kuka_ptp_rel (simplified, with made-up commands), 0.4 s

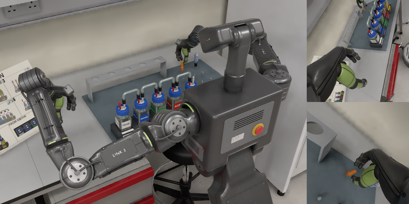R joints 92 33 -103 60 77 -48 35, 693 -252 83, 1 0 -100, 100 0 1, 29, tips 15 25 125, 24 69 125, 6 68 125, -10 40 66, -21 39 59. L joints 149 99 -108 98 113 -104 -34, 309 478 281, -1 1 -100, -70 71 1, 60, tips 15 -9 124, 24 -85 125, 6 -85 126, -10 -40 66, -22 -40 59. Torso joints 456. Base. Camera -669 663 1038, 70 -38 -60, -49 -87 -2

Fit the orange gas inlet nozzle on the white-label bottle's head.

R: PTP_REL {A1 -1.82, A2 -0.52, A3 -1.00, A4 -0.68, A5 -0.91, A6 2.31, A7 1.05}
R: GRIP(29.3)
L: PTP_REL {A1 -0.25, A2 0.81, A3 -0.28, A4 0.62, A5 -0.36, A6 0.42, A7 -0.36}
SET_torso({t1 6.0})
